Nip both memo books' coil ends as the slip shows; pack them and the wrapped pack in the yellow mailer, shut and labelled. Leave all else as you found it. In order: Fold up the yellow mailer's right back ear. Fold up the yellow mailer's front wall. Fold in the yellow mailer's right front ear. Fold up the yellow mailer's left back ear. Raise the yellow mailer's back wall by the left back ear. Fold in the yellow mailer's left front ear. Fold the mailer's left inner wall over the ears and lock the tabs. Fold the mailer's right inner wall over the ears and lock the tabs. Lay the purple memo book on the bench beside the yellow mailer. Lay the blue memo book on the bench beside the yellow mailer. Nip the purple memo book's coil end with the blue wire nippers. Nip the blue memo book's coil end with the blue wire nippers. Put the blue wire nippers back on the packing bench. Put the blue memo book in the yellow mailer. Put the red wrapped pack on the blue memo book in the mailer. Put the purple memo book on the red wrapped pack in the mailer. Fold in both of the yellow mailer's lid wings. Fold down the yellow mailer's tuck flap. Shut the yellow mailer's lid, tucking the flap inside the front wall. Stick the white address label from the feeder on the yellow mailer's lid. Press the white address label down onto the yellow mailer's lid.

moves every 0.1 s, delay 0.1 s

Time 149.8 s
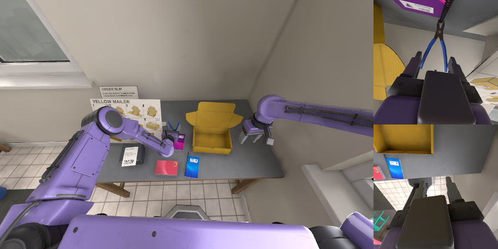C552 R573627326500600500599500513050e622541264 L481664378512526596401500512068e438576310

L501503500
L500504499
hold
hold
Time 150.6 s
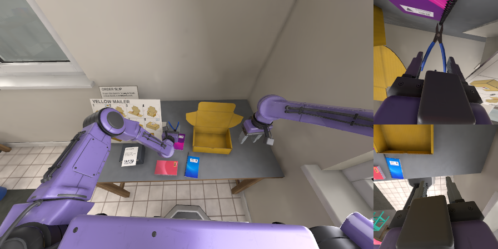C552 R573627326500600500599500513050e622541264 L481666378512526596401500512063e438577310

L500499500
L500499500500500500494
hold
hold
L500499500500500500494
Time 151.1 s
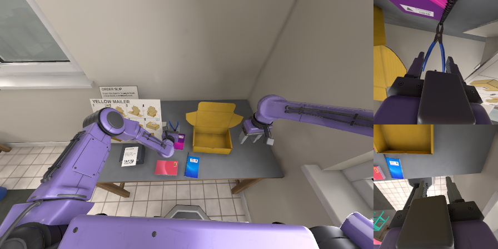C552 R573627326500600500599500513050e622541264 L481665378512526596401500512057e438577310

hold
hold
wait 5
L500500501
L500499503
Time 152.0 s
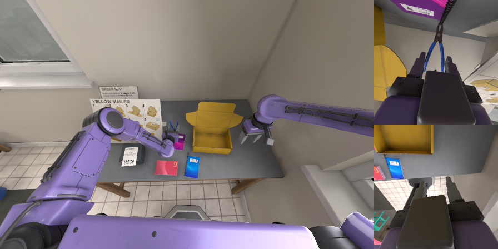C552 R573627326500600500599500513050e622541264 L481665378512526596401500512051e438577310

L500498504
hold
L500499502
hold
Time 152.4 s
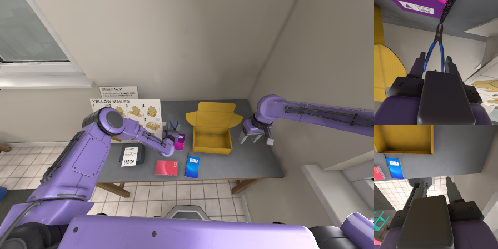C552 R573627326500600500599500513050e622541264 L481665379512526596401500513051e438576310

hold
hold
L499500499500500500514
hold
hold
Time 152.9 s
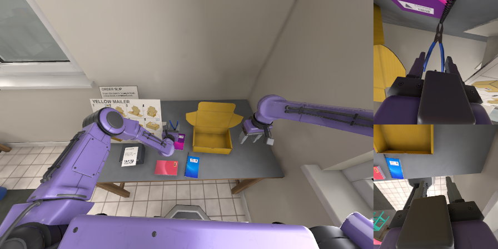C552 R573627326500600500599500513050e622541264 L481665379512526596401500513065e438577310

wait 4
L500501499
L500502498
L500503498
L499503498
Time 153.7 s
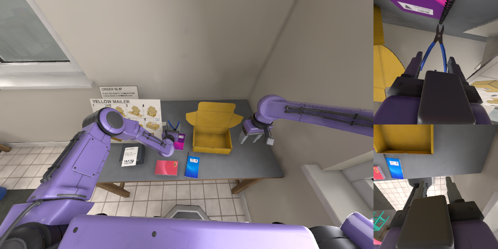C552 R573627326500600500599500513050e622541264 L481665379512527596401500512065e438577310

hold
hold
L500500500
hold
hold
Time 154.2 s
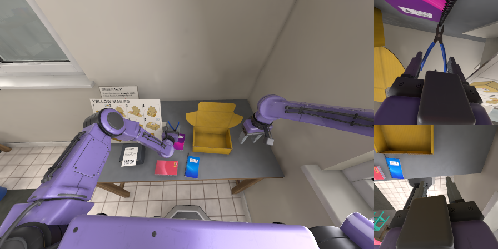C552 R573627326500600500599500513050e622541264 L481666379512527596401500512066e438577310

L501501500
L500503500e504502500
L500505500e506503500
L500505500e506503500
Le503503500
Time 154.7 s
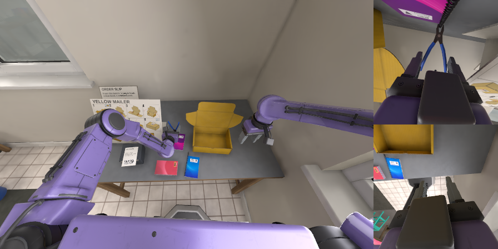C552 R573627326500600500599500513050e622541264 L481667379512526596401500513066e439578310

hold
hold
hold
L500500500500500500494
hold
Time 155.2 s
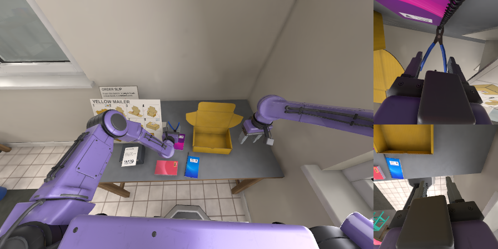C552 R573627326500600500599500513050e622541264 L481668379512526596401500512066e440579310

hold
hold
L500500500500500500492
hold
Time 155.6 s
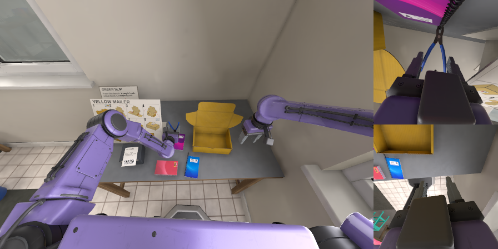C552 R573627326500600500599500513050e622541264 L481668379512526596401500512060e440579310

hold
hold
L500500500500500500490
hold
hold
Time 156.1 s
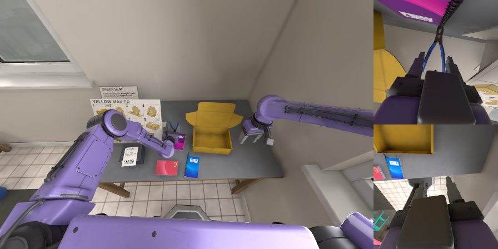C552 R573627326500600500599500513050e622541265 L481668379512526596401500512055e440579310

hold
L500501500500500500493
L500501499500500500504
hold
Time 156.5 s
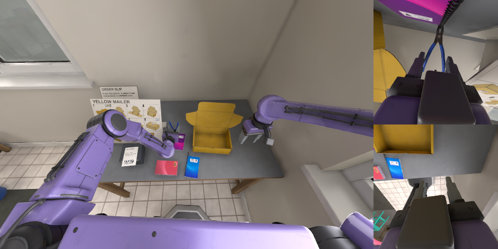C552 R573627326500600500599500513050e622541265 L481668379512525596401500512055e440579310

L500501499499500500500
hold
hold
hold
hold
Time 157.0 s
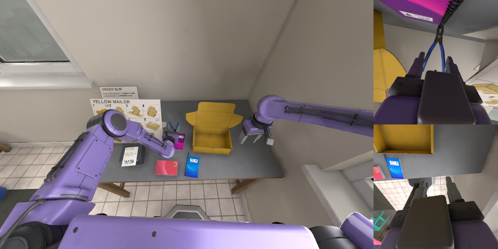C552 R573627326500600500599500513050e622541265 L481668379512526596401500512055e440579310

hold
hold
L500502500
hold
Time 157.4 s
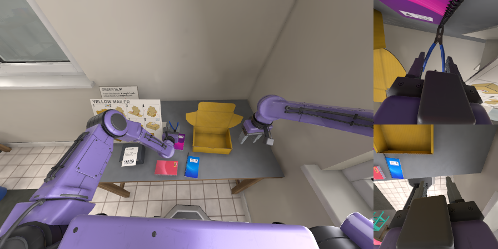C552 R573627326500600500599500513050e622541265 L481668379512526596401500512054e440579310

hold
hold
hold
hold
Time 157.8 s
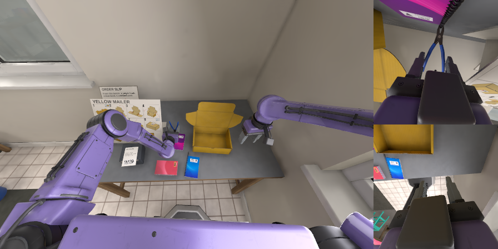C552 R573627326500600500599500513050e622541265 L481668379512526596401500512054e440579310

hold
hold
L499500501500500500490
L500499503500500500490
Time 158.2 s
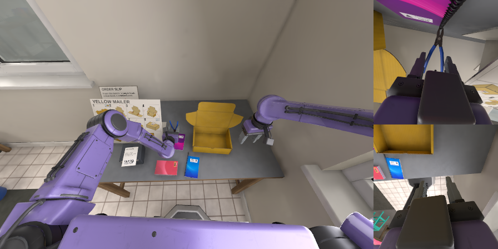C552 R573627326500600500599500513050e622541264 L481668379512526596401500512050e440579310

L501498505
L501498505500500500510
hold
hold
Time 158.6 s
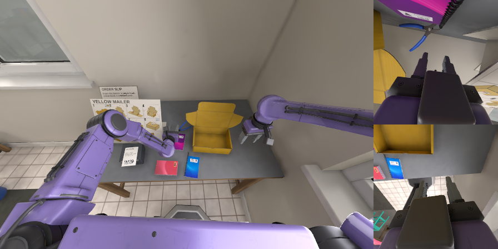C552 R573627326500600500599500513050e622541264 L481668380512526596401500512048e440579310

L500500500
hold
hold
L500500500
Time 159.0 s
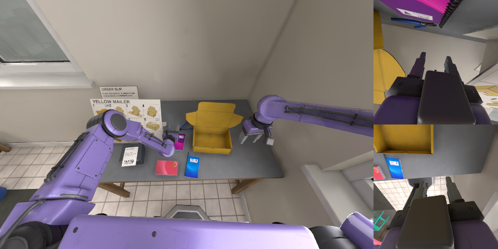C552 R573627326500600500599500513050e622541264 L481668380512526596401500512050e440579310

hold
L503501501498502500504
L509504503494507501500
L516507505489512502507
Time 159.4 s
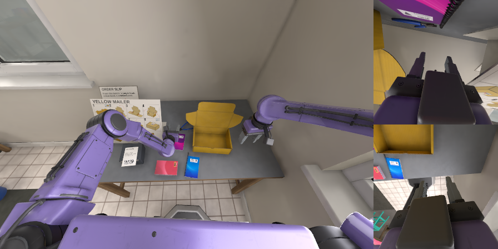C552 R573627326500600500599500513050e622541264 L482668380513527595401500513054e440579310

L519509506486515503500
L520510506485517504505
L519510507485517505500
L518510507485517506504
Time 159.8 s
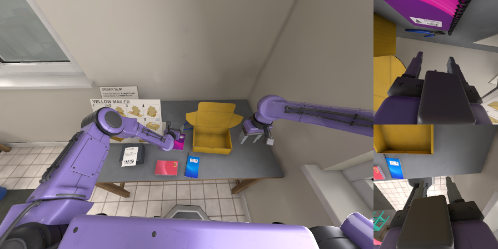C552 R573627326500600500599500513050e622541264 L488671382527542587405500530064e437577310

L517510508485517506500
L516510508485517507505
L514510509486517507500
L513510510486517508500
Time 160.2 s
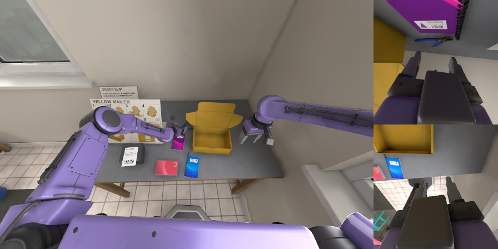C552 R573627326500600500599500513050e622541264 L494675385539558571412500548073e436576310

L511510510487517509500
L511510511487517510500
L509510512488517510500
L506509511490515509500
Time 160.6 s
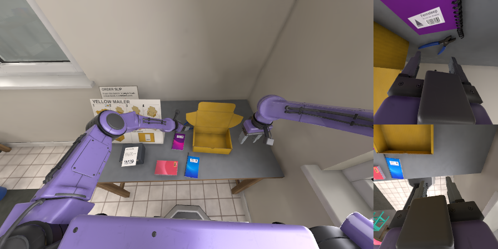C552 R573627326500600500599500513050e622541264 L498678389545572553424500565073e438580310

L503506506493510506500
hold
hold
hold
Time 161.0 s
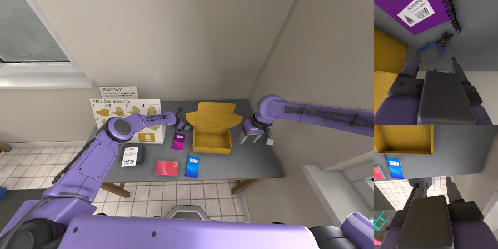C552 R573627326500600500599500513050e622541264 L499680391545579542432500573073e442587309

hold
hold
L503506499500501500500
L505512498500502500500
L505515497
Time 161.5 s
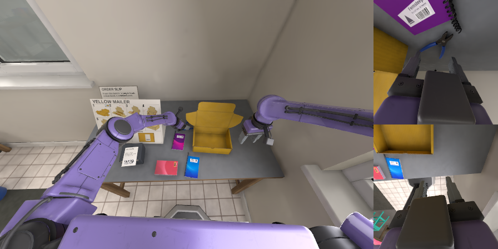C552 R573627326500600500599500513050e622541264 L500680391545579542432500573073e443587309

L502512499
L501509500
L500508499
L500506500
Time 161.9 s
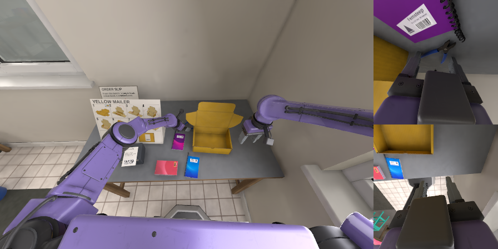C552 R573627326500600500599500513050e622541264 L501685391546579541433501574073e445592307

L500504499500501500493
hold
hold
hold
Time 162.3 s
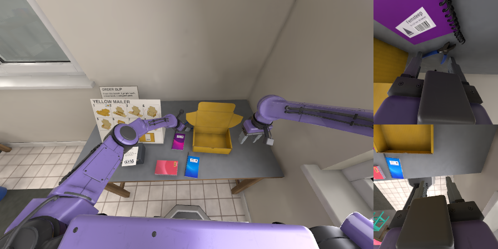C552 R573627326500600500599500513050e622541265 L501685392546579541433500574066e445594308

L500504499500500500491
hold
L500504500500500500491
hold
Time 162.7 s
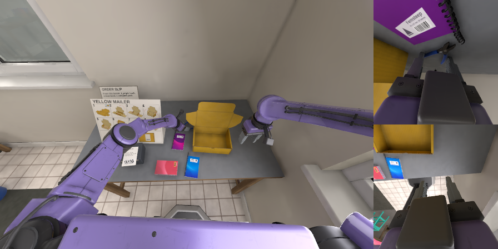C552 R573627326500600500599500513050e622541265 L501685391546578542433500574057e445593308

hold
L501504500499500501490
hold
hold
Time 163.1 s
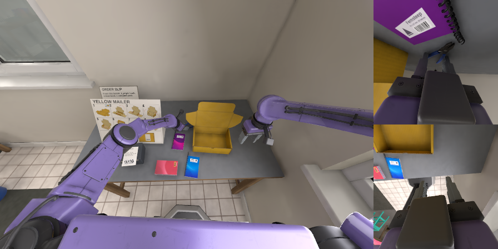C552 R573627326500600500599500513050e622541265 L501685391546578542433500574039e445594308

L501504499500500500500
L501504499500500500490
L500504500500500500490
L500504500
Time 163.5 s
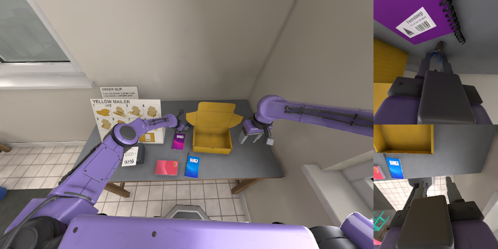C552 R573627326500600500599500513050e622541265 L501685391546579542433500574029e445593308

hold
L500504500500500500492
hold
hold
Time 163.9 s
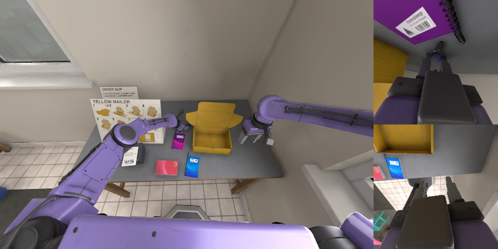C552 R573627326500600500599500513050e622541265 L501685391546579542433500574026e445593308

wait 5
L499500499
L498497498
L497493498
L495488496499500501500
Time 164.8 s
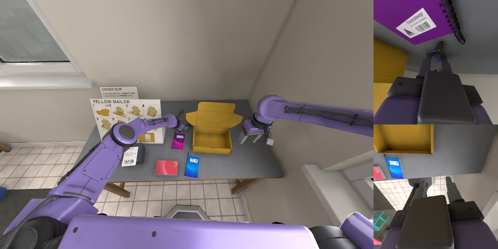C552 R573627326500600500599500513050e622541264 L501685391546578542433500574026e444592308

L491484489497497502500
L485483479495493504500
L479483472493490506500
L476483468493489507500
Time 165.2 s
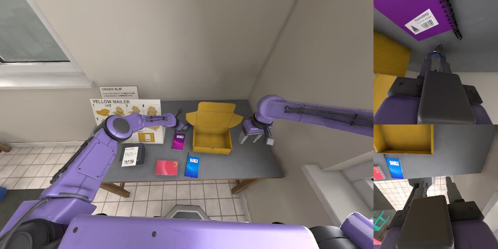C552 R573627326500600500599500513050e622541264 L498681387543580541431500572023e442582310

L477482464492494509500
L479480459492501510500e512447495
L483479453491510511500e506450491
L485477449490515511500e500453489
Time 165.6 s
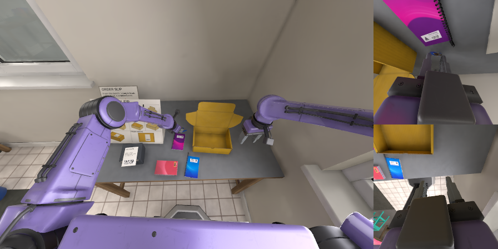C552 R573627326500600500599500513050e622541264 L491675376533587537425499567023e444562309

L485477446489519511500e496457488
L483476446490520510500
L478477445492520508500
L472477445495520505500
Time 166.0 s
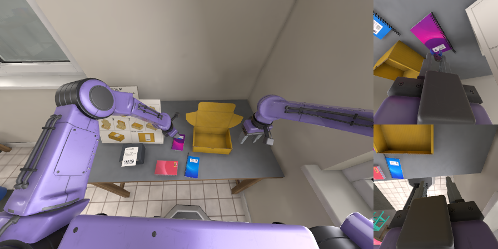C552 R573627326500600500599500513050e622541264 L485667358527594522440499580023e444547306

L465477445497521503500
L460478447499520501500
L455481452499518500500
L450484459500513499500
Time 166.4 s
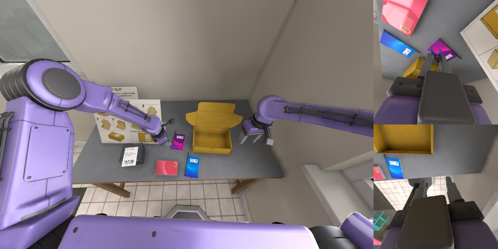C552 R573627326500600500599500513050e622541264 L474659340526596512460499591023e433535299

L445488469500507498500
L440492476501502496500e434498467
L435496482501498495500e430506462
L432498485501497495500e429512456
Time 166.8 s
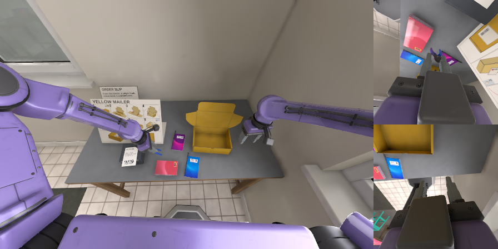C552 R573627326499600500599501513050e622541264 L456654328529595510469499595023e414529290

L431498487501496495500e435515451
L431498488501496495500
L431499488502496495500
L432501489502496495496
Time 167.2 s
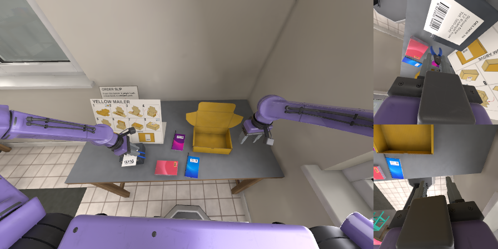C552 R573627326500600500599500513050e622541264 L434653324535593513465500594023e392534273

L433506489502497495509
L435511491502497494490e475524465
L438519493502497492500e480527476
L440525495503497491510e484531486
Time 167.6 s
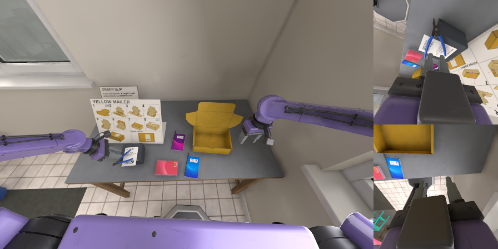C552 R573627326500600500599500513050e622541265 L411654320540590517461500592013e378542256

L457522497503498493500e489525493
hold
L493503500501500499500
hold
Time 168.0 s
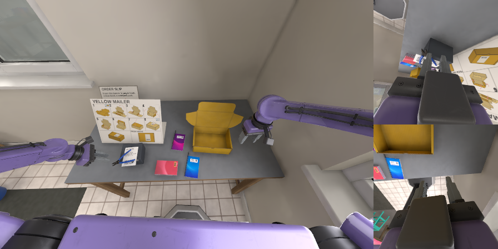C552 R573627326500600500599500513050e623541264 L395661318548585521459500591023e374550252

hold
hold
hold
L502493501497499506509e510481512
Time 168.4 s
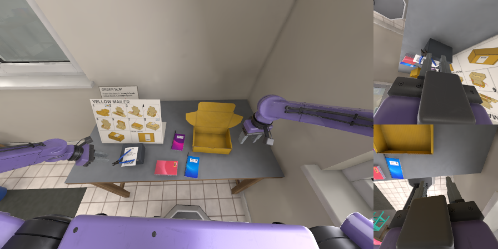C552 R573627326500600500599500513050e622541264 L394661319547585521459500591023e374550253

L506487501495498512520e523462525
L512485502492497517500
L517490502491497519510
L519496503490497520500
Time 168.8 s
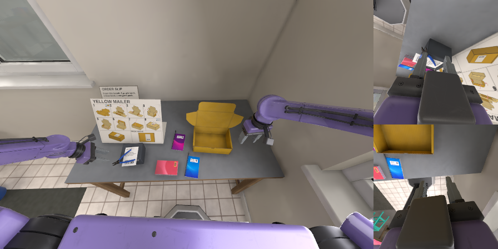C552 R573627326500600500599500513050e623541265 L396658319538591518457500590043e380541259

L520499503490497520511
L519502503490497519500
L519502502490497519510
L519502502490497519500
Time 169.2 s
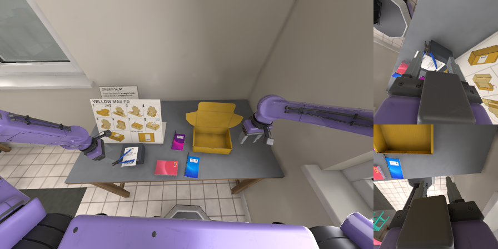C552 R573627326500600500599500513050e622541264 L402657320515599508454500589064e399529277

L520502502489497520505
L520502503489497520500
L520502503489497519500
L519502502489497519500
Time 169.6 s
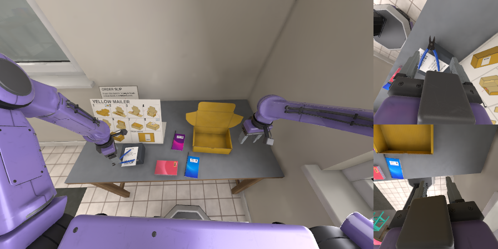C552 R573627326500600500599500513050e622541264 L409658321492600495450500587079e427527292

L519501502490497518500
L513501501493498513500
hold
L502500500
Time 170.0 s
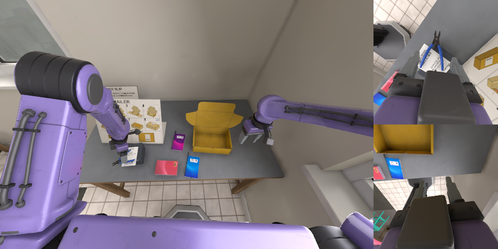C552 R573627326500600500599500513050e622541264 L415658322472595483447500585079e451532297

L499500500
hold
hold
hold
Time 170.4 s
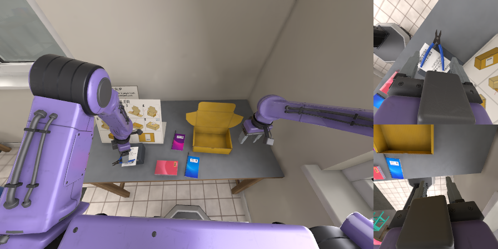C552 R573627326500600500599500513050e622541264 L416659322471594482447500585079e453533298

L501511501
L500521501
L500525501
L500519501500499500500
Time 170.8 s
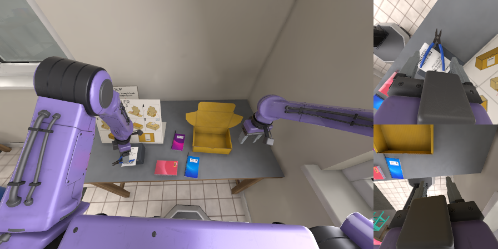C552 R573627326500600500599500513050e622541265 L416661322471594482447500585079e453536299

L500510501
hold
hold
hold
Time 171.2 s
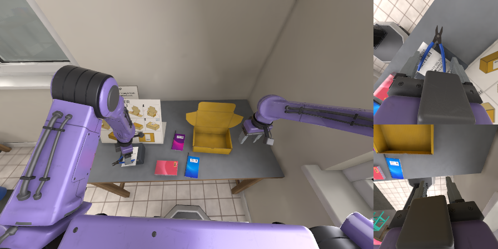C552 R573627326500600500599500513050e622541264 L416666322471594482446500584079e453540301

hold
hold
hold
L500501500
L500502500
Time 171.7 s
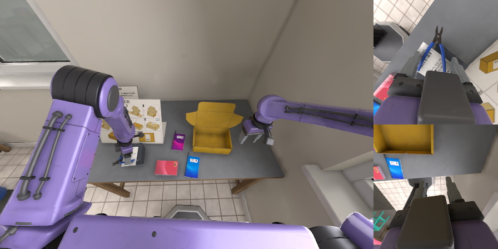C552 R573627326500600500599500513050e622541264 L416666322471594482446500584079e453540301

L500504500
L500504500
L500504500
L500500500
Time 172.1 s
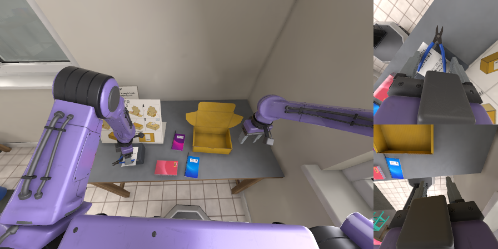C552 R573627326500600500599500513050e622541264 L416667322471594482446500584079e453540302

hold
hold
hold
hold
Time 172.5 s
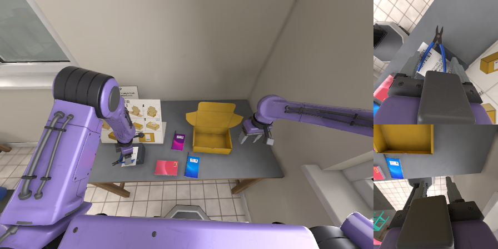C552 R573627326500600500599500513050e622541264 L416667322471594482446500584079e453540302

hold
L500500500500500500490
hold
hold
hold
